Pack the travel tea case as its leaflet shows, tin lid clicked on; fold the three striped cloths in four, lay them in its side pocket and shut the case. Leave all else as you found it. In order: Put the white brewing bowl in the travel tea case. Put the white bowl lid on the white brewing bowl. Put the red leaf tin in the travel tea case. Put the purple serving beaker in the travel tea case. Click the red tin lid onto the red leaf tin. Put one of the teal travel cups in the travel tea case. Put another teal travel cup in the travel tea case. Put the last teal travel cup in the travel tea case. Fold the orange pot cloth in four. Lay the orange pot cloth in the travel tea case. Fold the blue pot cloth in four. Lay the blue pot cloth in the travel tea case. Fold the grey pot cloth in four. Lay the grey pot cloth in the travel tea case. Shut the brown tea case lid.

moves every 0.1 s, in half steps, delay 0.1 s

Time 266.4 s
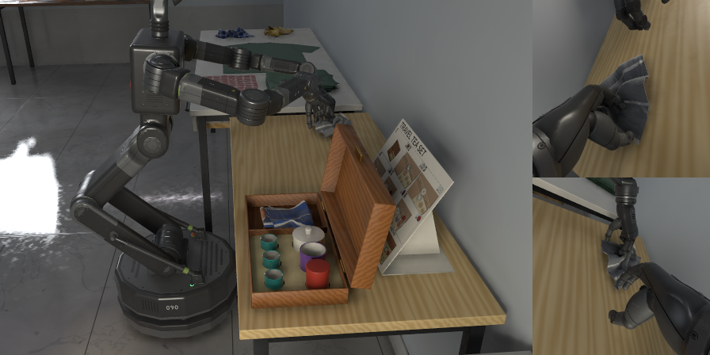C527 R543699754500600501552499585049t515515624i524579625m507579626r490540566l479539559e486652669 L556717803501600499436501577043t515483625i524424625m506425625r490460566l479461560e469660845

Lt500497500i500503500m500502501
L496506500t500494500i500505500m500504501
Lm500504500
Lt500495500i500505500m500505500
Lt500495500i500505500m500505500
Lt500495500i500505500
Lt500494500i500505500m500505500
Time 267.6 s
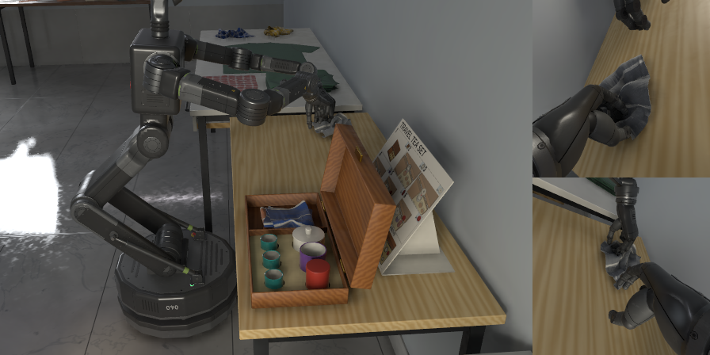C527 R543699754500600501552499585049t515515624i524579625m507579626r490540566l479539559e486652669 L556717803501600499436501577017t514471624i524439625m506438625r490460566l479461560e469660845

Li500505500m500504501
Lt501496500i500506500m500504500
Lt500493500i500506500m500505500
Lt500493499i500506499m500505500
L496508500t500493499i500506499m500504500
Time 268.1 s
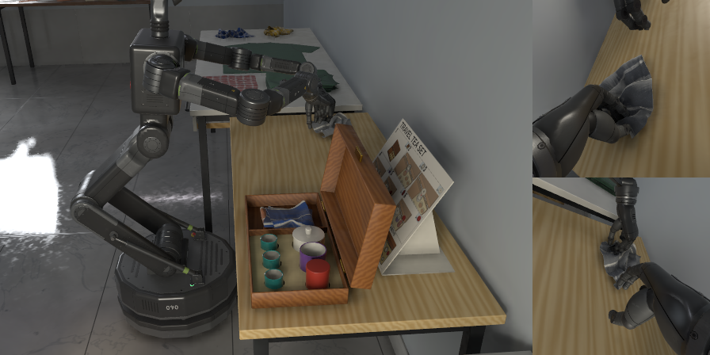C527 R543699754500600501552499585049t515515624i524579625m507579626r490540566l479539559e486652669 L556717803501600499436501577006t515467625i524447626m506445625r490460566l479461560e469660845

Lt500492499i500505499m500505500
L496506500m500505500
Lt501497499m500505500
Lt502480494i497508497m499508496r500500499l500500499
Lt504465484i494515493m498515491r500500497l500500497
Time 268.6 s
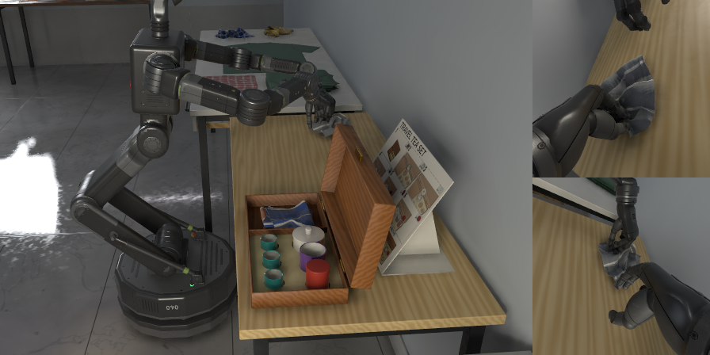C527 R543699754500600501552499585049t515515624i524579625m507579626r490540566l479539559e486653669 L556716803501600499436501577000t515465625i524452625m506449626r490460566l479461560e469660845

Lt506454475i492520490m498520487l501500497
Lr500500497
L496508500r500500497l501499497
hold
Lr500500497
Lr500500497l500500498
Ll500500498
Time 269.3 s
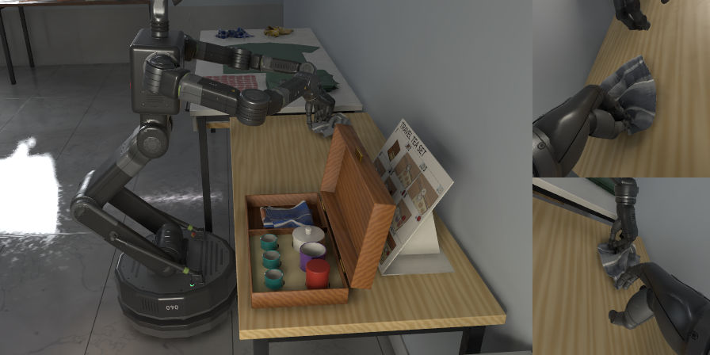C527 R543699754500600501552499585049t515515624i524579625m507579626r490540566l479539559e486652669 L556717803501600499436501577000t514462625i524453625m506450625r491460560l479460554e469660845

Lr500499498l500500498
Lt507457475r499499498l500499498
hold
Lr499499499
Ll500499499
Lr500498499
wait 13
L496496504
L493492508
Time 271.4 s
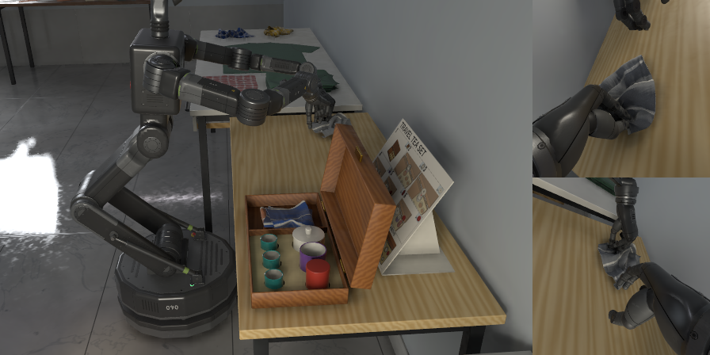C527 R543699754500600501552499585049t515515624i524579625m507579626r490540566l479539559e486653669 L556717803501600499436501577000t514461625i524452625m506450625r490457556l478458551e469660845

L489486515
L485480521
L482484527
L482490531500498500500
L482498533
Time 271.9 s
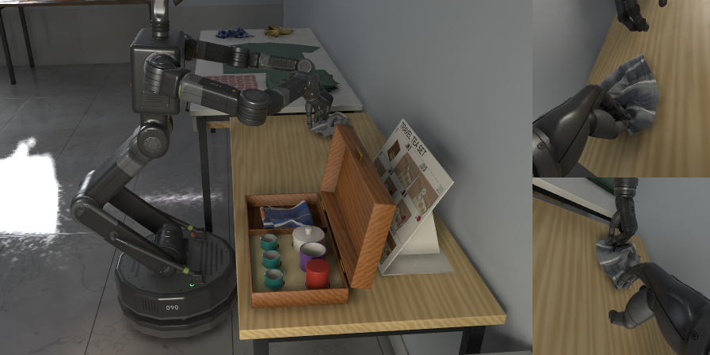C527 R543699754500600501552499585049t515515624i524579625m507579626r490540566l479539559e486652669 L553714808500600499436501577000t514461625i524452625m506451625r490457556l478458551e465659851

L484498535502496500500
L484498535
L482496535500498500500
L482496535500498500500
L482498533500496500500
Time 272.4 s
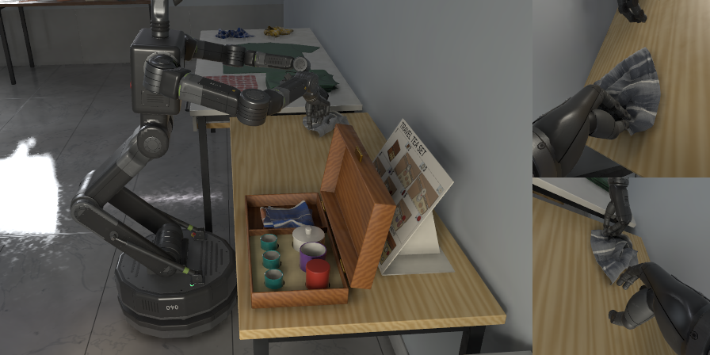C527 R543699754500600501552499585049t515515624i524579625m507579626r490540566l479539559e486652669 L549714817500600500434501575000t514461625i524452625m506451625r490457556l478458551e460659857

L482498535
L482498533500498500500
L484496531500498500500
L486498525
L489498519500498500500
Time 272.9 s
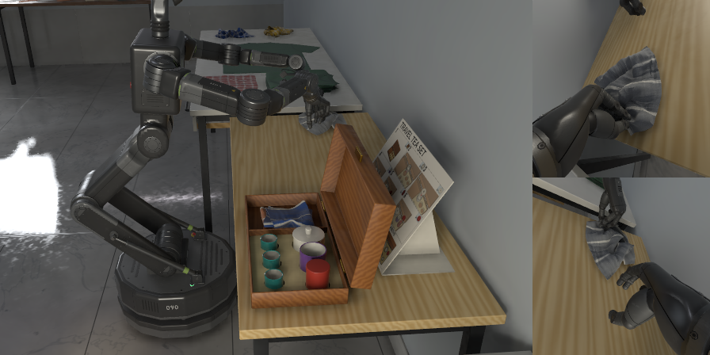C527 R543699754500600501552499585049t515515624i524579625m507579626r490540566l479539559e486652669 L546714826500600500432501573000t514461625i524452625m506451625r490457556l478458551e455659862

L491498513
hold
hold
hold
hold
hold
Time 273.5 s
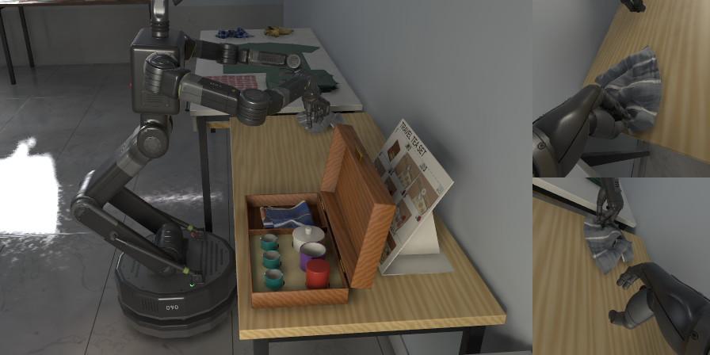C527 R543699754500600501552499585049t515515624i524579625m507579626r490540566l479539559e486652669 L544714828500600500432501573000t514461625i524452625m506451625r490457556l478458551e454659863

L498496498
Le504492500
hold
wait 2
R501500508500498500500
R503502522500496500500i500499500m500499500
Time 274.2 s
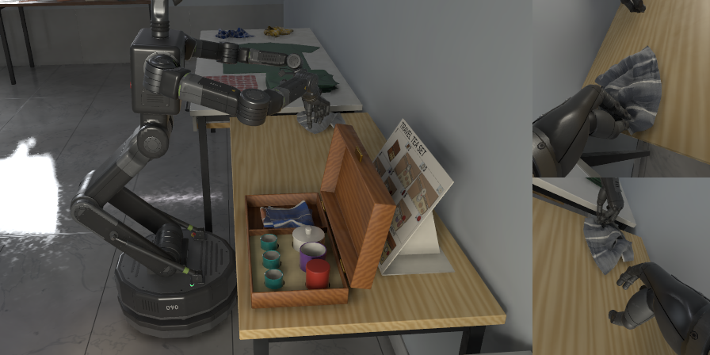C527 R544699755500600501552499585049t515515624i524579625m507579626r490540566l479539559e486653670 L544714828500600500432501573000t514461625i524452625m506451625r490457556l478458551e454658863

R505506540500494500500
R507508549500494500500t500501500i500500501
R508510555500492500500i500499500m500499500
R508510555500492500500i500499500
R508510557500492498500t501505500i500497500m500497500r500500499
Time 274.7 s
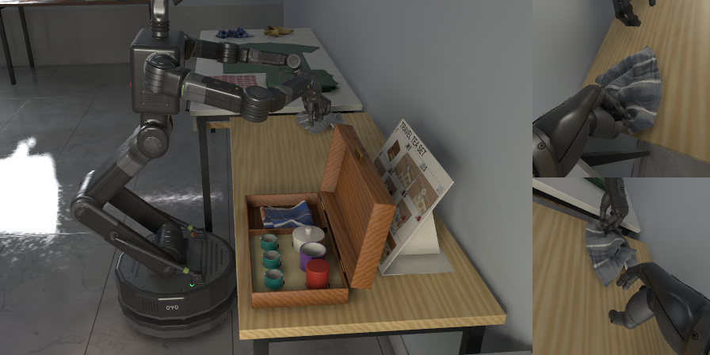C527 R546702767500600500547500588047t515516624i524577625m507578625r490540566l479539559e489654683 L544714828500600500432500573000t514461625i524452625m506451625r490457556l478458551e454658863

R508510555500494498500t500502500i500499500m500498500r499500500
R508510555500494498500t500505500i500497500m500497500
R509512553500494500500t500499500i500499500m500499500
R509518549500494500500t500499500
R509526539
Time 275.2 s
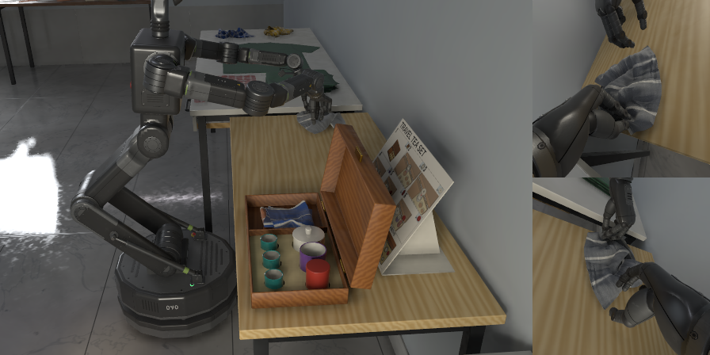C527 R548706781500600500542500591042t515518624i524575626m506575625r490540566l479539559e489655700 L544714828500600500432500573000t514461625i524452625m506451625r490457556l478458551e454658863

R506534524
R503536510e494506526
R500532500e497502512
R498522496e497500508
R498510498e498500506
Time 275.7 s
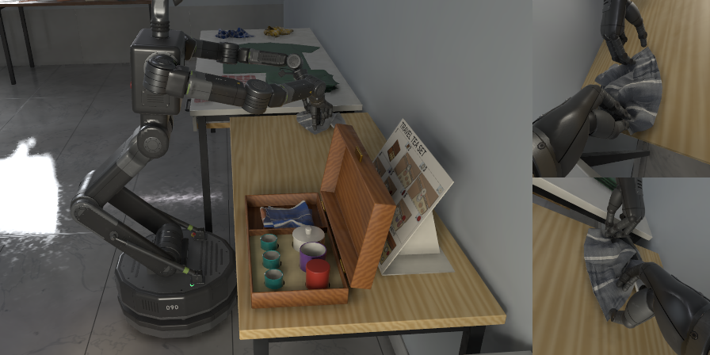C527 R550714784500600500541500591043t515518624i524575626m506575625r490540566l479539559e488656706 L544714828500600500432500573000t514461625i524452625m506451625r490457556l478458551e454658863

hold
hold
hold
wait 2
R496496498
hold
